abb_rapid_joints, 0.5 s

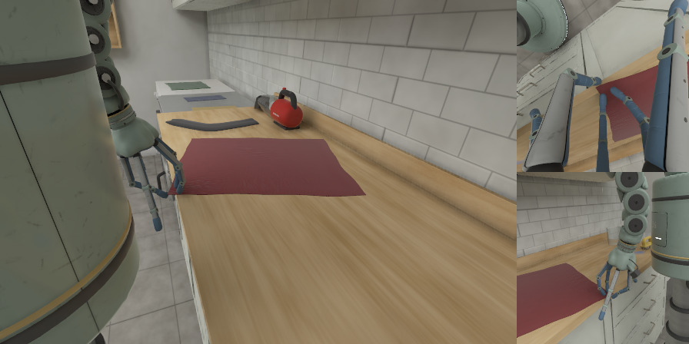R joints -33 25 13 34 27 -17 27, 338 43 906, 28 -23 -93, 71 -60 36, 26, tips 0 -15 191, 136 -44 168, 13 17 192, -13 17 192, -134 -44 170. Torso joints 412. Camera -98 -367 1261, 82 33 -47, 39 -92 3
MoveAbsJ [-32.6,25.3,12.7,34.2,27.4,-17.4,27.0], vmax, fine, tool0;
g_MoveTo 26.1;
Set_thumb [0.0,-14.7,191.4];
Set_index [136.3,-44.3,167.5];
Set_middle [12.7,17.4,191.9];
Set_ring [-12.6,17.4,191.9];
Set_little [-134.1,-43.6,169.5];
Set_torso [412.4];

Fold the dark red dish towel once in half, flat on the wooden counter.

MoveAbsJ [-31.4,24.8,12.2,34.3,27.9,-17.2,26.4], vmax, fine, tool0;
g_MoveTo 5.4;
Set_thumb [0.0,-4.7,191.5];
Set_index [139.2,-45.6,164.7];
Set_middle [5.5,8.0,191.9];
Set_ring [-6.3,7.8,191.8];
Set_little [-137.5,-45.0,166.0];
